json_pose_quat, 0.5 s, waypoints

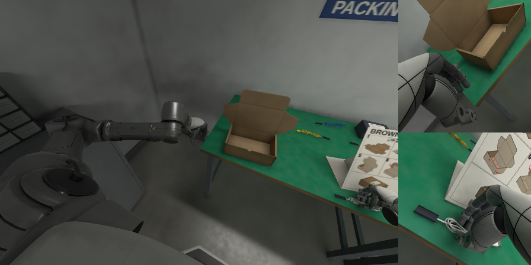R 648 -488 815, 1 0 -100, 100 1 1, 10, tips 17 40 133, 25 67 135, 6 65 134, -12 67 131. L 547 252 953, 0 0 -100, -94 34 0, 43, tips 14 -21 135, 25 -80 136, 6 -80 136, -12 -81 132. Base. Head 27 45. Camera 127 37 1471, 63 32 -71, 45 -89 0
{"right": {"position": [0.648, -0.488, 0.815], "rotation": [0.003, 0.702, 0.712, 0.002], "gripper": 0.010, "thumb": [0.017, 0.040, 0.133], "index": [0.025, 0.067, 0.135], "middle": [0.006, 0.065, 0.134], "ring": [-0.012, 0.067, 0.131]}, "left": {"position": [0.547, 0.252, 0.953], "rotation": [0.000, -0.573, 0.819, 0.000], "gripper": 0.043, "thumb": [0.014, -0.021, 0.135], "index": [0.025, -0.080, 0.136], "middle": [0.006, -0.080, 0.136], "ring": [-0.012, -0.081, 0.132]}, "base": [0.000, 0.000, 0.000], "head": [0.469, 0.781]}

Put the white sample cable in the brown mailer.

{"right": {"position": [0.643, -0.474, 0.867], "rotation": [0.002, 0.702, 0.712, 0.001], "gripper": 0.000, "thumb": [0.017, 0.049, 0.130], "index": [0.024, 0.059, 0.133], "middle": [0.006, 0.063, 0.135], "ring": [-0.012, 0.066, 0.131]}, "left": {"rotation": [0.000, -0.573, 0.820, 0.001], "thumb": [0.014, -0.022, 0.135], "ring": [-0.011, -0.080, 0.132]}}
